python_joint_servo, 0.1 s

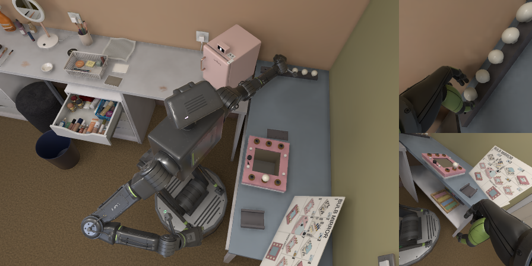R joints -40 56 21 135 86 -62 -25, 236 -243 120, -18 20 -96, 65 76 3, 26, tips 15 18 124, 15 75 126, 6 43 74, -10 40 66, -21 39 59. L joints -8 48 73 44 -20 -49 33, 7 897 59, -31 19 -93, 16 -96 -25, 49, tips 15 -15 125, 24 -78 125, 6 -79 125, -10 -40 66, -21 -39 60. Torso joints 442. Base. Camera 406 -414 1441, -31 38 -87, 78 62 0
right.servo_j([-0.701, 0.985, 0.374, 2.358, 1.496, -1.084, -0.428])
right.gripper.move(0.026)
right.move_thumb(0.015, 0.018, 0.124)
right.move_index(0.015, 0.075, 0.126)
right.move_middle(0.006, 0.043, 0.074)
right.move_ring(-0.010, 0.040, 0.066)
right.move_little(-0.021, 0.039, 0.059)
left.servo_j([-0.135, 0.838, 1.280, 0.765, -0.342, -0.857, 0.576])
left.gripper.move(0.049)
left.move_thumb(0.015, -0.015, 0.125)
left.move_index(0.024, -0.078, 0.125)
left.move_middle(0.006, -0.079, 0.125)
left.move_ring(-0.010, -0.040, 0.066)
left.move_little(-0.021, -0.039, 0.060)
torso.move(0.442)
base.move(0.000, 0.000, 0.000)

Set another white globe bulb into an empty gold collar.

right.move_little(-0.022, 0.039, 0.059)
left.servo_j([-0.127, 0.838, 1.270, 0.731, -0.356, -0.828, 0.599])
